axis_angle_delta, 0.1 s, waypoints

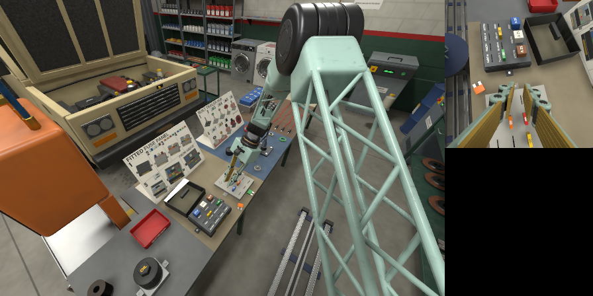R 546 583 107, -40 18 -90, 30 95 6, 21. Camera 47 260 871, 60 44 -67, 59 -80 0

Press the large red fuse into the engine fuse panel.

position: 3.0 0.7 -1.3; rotation: -0.33 -0.81 0.48 15.5
